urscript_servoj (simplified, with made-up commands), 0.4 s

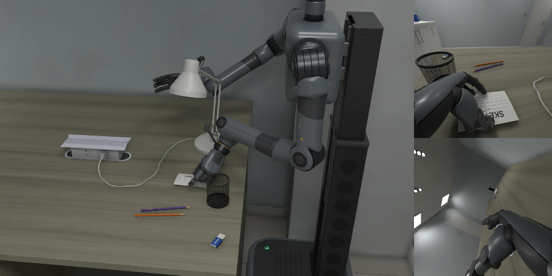R joints 12 59 -44 85 21 39 134, 591 -239 259, 15 97 17, 98 -13 -12, 96, tips 17 -13 122, 29 106 124, 6 107 125, -18 107 121. L joints -8 7 -37 102 133 87 -39, 439 105 23, 62 -5 -78, 3 -100 8, 34, tips 16 -12 124, 27 -81 125, 6 -45 63, -13 -42 57. Torso joints 734. Camera 199 1567 1039, 11 -86 -49, -99 -12 -1
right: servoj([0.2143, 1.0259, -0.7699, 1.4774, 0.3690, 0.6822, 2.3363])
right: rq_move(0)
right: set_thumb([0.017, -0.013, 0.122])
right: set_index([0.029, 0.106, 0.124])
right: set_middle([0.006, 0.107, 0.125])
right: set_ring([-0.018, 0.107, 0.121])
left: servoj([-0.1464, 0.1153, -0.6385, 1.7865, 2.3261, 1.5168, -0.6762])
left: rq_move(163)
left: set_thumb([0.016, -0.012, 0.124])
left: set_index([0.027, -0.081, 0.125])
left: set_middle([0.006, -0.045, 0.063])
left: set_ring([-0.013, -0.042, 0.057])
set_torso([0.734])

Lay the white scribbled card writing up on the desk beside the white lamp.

left: servoj([-0.1507, 0.1138, -0.6461, 1.7589, 2.3214, 1.4934, -0.6574])
left: rq_move(202)
left: set_thumb([0.018, -0.022, 0.123])
left: set_index([0.026, -0.070, 0.124])
